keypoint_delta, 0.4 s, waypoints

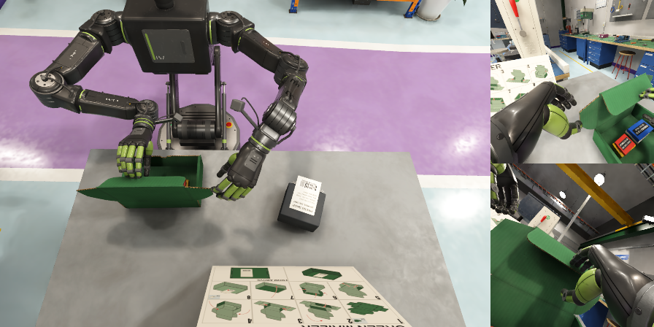R -282 696 332, 4 45 -89, 0 -89 -45, 57, tips 15 13 124, 20 83 126, 4 86 125, -12 81 121, -28 83 110. L -58 638 281, -60 80 -4, 16 17 97, 33, tips 15 -23 124, 21 -70 125, 4 -71 125, -13 -71 121, -27 -73 109. Base. Camera 1657, 1 89 46, 100 -2 0

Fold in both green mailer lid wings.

R499439544498516519499536511t501501500i501497500m500497501r500495500l500496500 L500500500499499496501500505t500500500i500501500m500500500r500499500l500500500 B500500500
